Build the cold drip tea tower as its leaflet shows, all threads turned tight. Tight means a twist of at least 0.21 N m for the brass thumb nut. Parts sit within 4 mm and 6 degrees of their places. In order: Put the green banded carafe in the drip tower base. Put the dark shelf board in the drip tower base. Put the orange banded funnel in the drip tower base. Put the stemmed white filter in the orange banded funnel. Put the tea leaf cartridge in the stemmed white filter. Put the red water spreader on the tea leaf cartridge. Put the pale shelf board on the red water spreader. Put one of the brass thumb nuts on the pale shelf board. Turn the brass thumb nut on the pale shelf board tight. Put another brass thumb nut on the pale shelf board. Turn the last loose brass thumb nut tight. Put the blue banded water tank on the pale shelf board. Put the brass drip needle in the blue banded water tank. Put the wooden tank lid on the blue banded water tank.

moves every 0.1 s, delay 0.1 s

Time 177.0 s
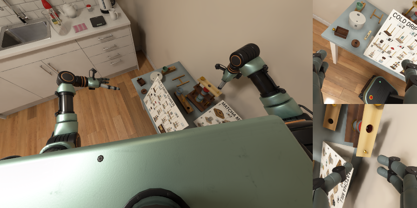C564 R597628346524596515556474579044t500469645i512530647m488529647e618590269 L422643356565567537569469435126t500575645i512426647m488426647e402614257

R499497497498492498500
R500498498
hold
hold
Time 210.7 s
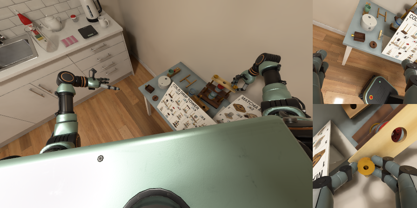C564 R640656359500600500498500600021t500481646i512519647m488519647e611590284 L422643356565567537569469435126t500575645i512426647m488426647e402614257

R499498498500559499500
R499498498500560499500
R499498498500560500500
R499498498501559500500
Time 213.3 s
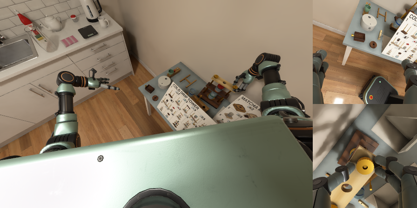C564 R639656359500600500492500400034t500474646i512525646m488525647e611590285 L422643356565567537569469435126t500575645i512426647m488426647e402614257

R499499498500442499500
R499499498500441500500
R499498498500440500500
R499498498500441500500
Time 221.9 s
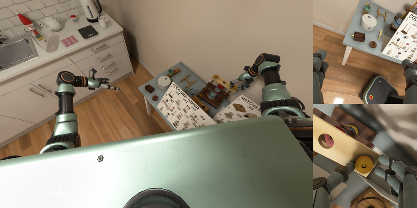C564 R640656359500600500600500497038t500474645i512532648m488525647e611590285 L422643356565567537569469435126t500575645i512426647m488426647e402614258

R498499500500441500500i500490498
R498499499500442500500i500492498
R496499501501442501500i500492498m500498499
R494499504501441502500
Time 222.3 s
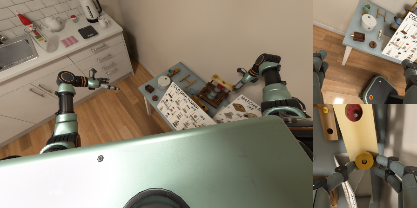C564 R641656358501600499571500571035t500474645i512528647m488523647e611590285 L421643356565567537569469435126t500575645i512426647m488426647e401614258

R492500505500441502500i500491498
R489501505500439501500i500488498m500506501
R491499502500440501500t500504499i500486497
R494499497500441501500t500504499i500485497
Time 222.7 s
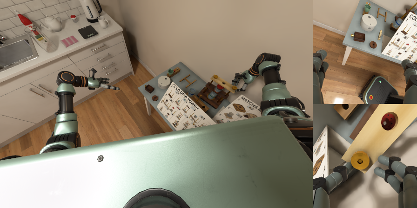C564 R640656359501600500495500600039t500471646i512530647m488525646e610590284 L421643356565567537569469435126t500575645i512426647m488426647e401614257

R496500495499441501500t500504500
R497502495499441500500
R498503495499440500500i500489498
R499502496499445500500t500499500
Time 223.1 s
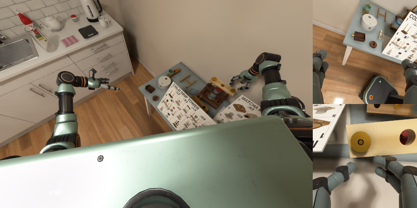C564 R640656360500600501423500564031t500475645i512522645m488525646e611590285 L422643355565567537569469435126t500575645i512426647m488426647e402614257

R499501496499465500500i500496500
R498500496499485500500i500500501
Ri500504501
Ri500507502
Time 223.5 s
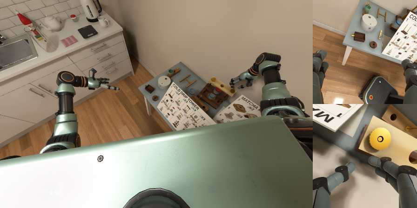C564 R640656359500600500404500527029t500474645i512514644m488525646e610590285 L422643355565567537569469435126t500575645i512426647m488426647e402614256

Ri500509502
Ri500510503
Ri500511503
Ri500512503
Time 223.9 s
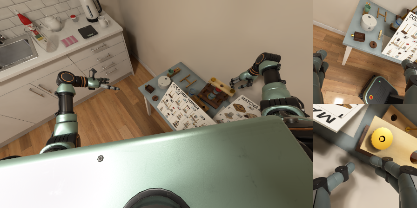C564 R640656359500600500404500527031t500474645i512517645m488525646e610590285 L421643355565567537569469435126t500575645i512426647m488426647e402614257

Ri500514503
Ri500515503
Ri500516503
Ri500516503
Ri500517503
Ri500517503
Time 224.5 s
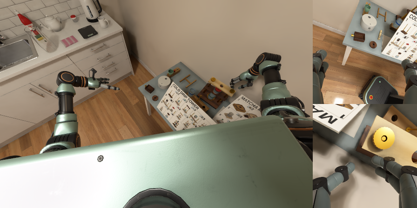C564 R640656359500600500404500527032t500474645i512520645m488525646e610590286 L421643356565567537569469435126t500575645i512426647m488426647e402614257

Ri500517503
hold
hold
hold
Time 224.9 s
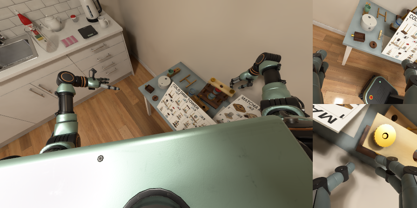C564 R640656359500600500404500527035t500474645i512527647m488525646e610590285 L421643356565567537569469435126t500575645i512426647m488426647e402614257

hold
Ri500511502
hold
Ri500510501
Ri500509501
Ri500508501
Ri500507501
hold
Ri500506501
hold
hold
Ri500506500
Ri500505500
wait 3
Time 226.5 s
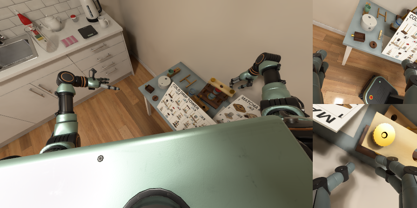C564 R640656359500600500404500527035t500474645i512526646m488525646e610590285 L421643355565567537569469435126t500575645i512426647m488426647e402614257

Ri500505501
hold
hold
hold
hold
Ri500504501
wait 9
Ri500504501
Ri500503502
hold
hold
hold
hold
Ri500504500
hold
hold
hold
hold
hold
hold
hold
R498500497500501499500
R499501497501502499500
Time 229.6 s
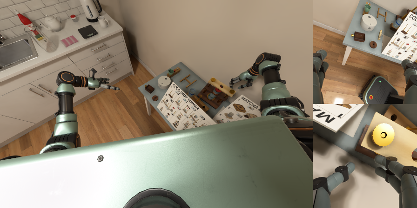C564 R640656359500600500404500527034t500474645i512525647m488525646e610590285 L422643355565567537569469435126t500575645i512426647m488426647e402614257

R500501498501503499500i500504500
R501502499501504499500
R502502500501504498500
R502502499502504498500i500505501
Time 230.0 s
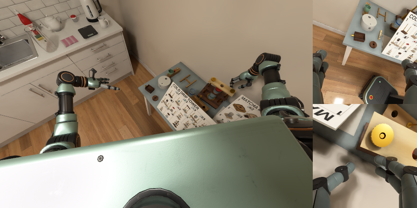C564 R642656361502600502405501532034t500474645i512524646m488525646e610590286 L422643355565567537569469435126t500575645i512426647m488426647e402614257

R501503499502504498500
R501503499501504499500
R501503499501504499500
R501504499502504498500i500506502
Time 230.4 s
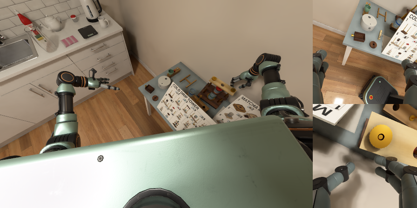C564 R643657362503600504407501537034t500474645i512524646m488525646e610590286 L422643356565567537569469435126t500575645i512426647m488426647e402614257

R500504499502504498500
R500504498501504498500
R500504499501504498500i500507502
R500504499501503499500
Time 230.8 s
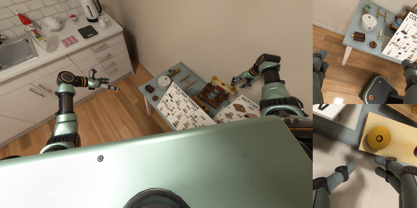C564 R645657363506600507409503542034t500474645i512524646m488525646e610590286 L422643356565567537569469435126t500575645i512426647m488426647e402614257

R500504498501503499500i500508502
R499504498501504499500
R499504498502504498500
R499505498502503498500i500508502
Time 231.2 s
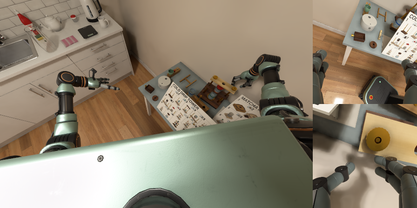C564 R646658364508599509412503547034t500474645i512524646m488525646e610590286 L422643356565567537569469435126t500575645i512426647m488426647e402614257

R498505498501503499500
R498505498500503499500
R498505498500502499500i500509502
R497505498501502499500i500509503
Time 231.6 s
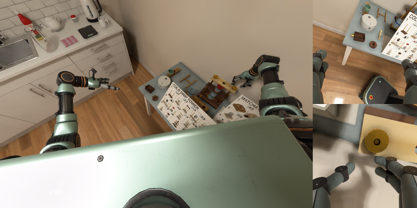C564 R648658366510599511414503551034t500474645i512524646m488525646e609590287 L421643356565567537569469435126t500575645i512426647m488426647e402614257

R497504497501502499500
R497504497501502499500i500510503
R498504498
R498503499i500508501
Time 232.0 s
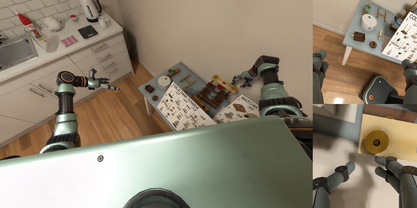C564 R648659366511599513415503553035t500474645i512526648m488525646e610590286 L421643356565567537569469435126t500575645i512426647m488426647e402614257

R499501500
R499500500
R500499501i500504500
R501498501i500502499
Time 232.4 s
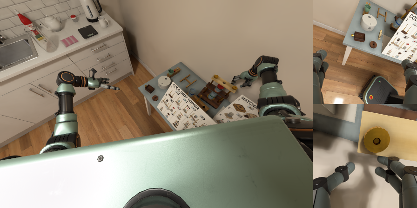C564 R649660367511599512415503553037t500474645i512530648m488525646e609590288 L422643356565567537569469435126t500575645i512426647m488426647e402614257

R501498501i500500499
R501497501i500496499
R501498500i500494499
hold
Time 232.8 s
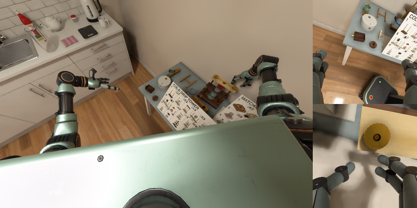C564 R650659368511599512415503553036t500474645i512528647m488525646e608589290 L422643356565567537569469435126t500575645i512426647m488426647e402614257

hold
hold
R498489498t500495500i500504500m500504500
R497480497
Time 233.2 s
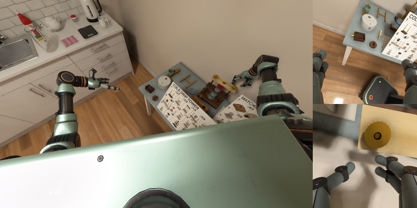C564 R650659368511599512415503553035t500474645i512526647m488526646e608589290 L422643356565567537569469435126t500575645i512426647m488426647e402614257

R497474496499500500500
R496476494499498501500m500502500
R492484492498495502500
R489493489496492503500
